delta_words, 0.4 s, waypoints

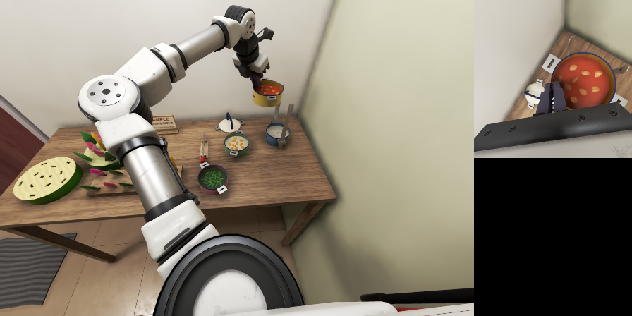R 72 322 631, 29 88 36, 77 1 -64, 4. Camera 1348, 0 77 64, 100 0 0

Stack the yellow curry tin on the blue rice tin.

R right 66 down 6 near 2 tipaway 0 close 4
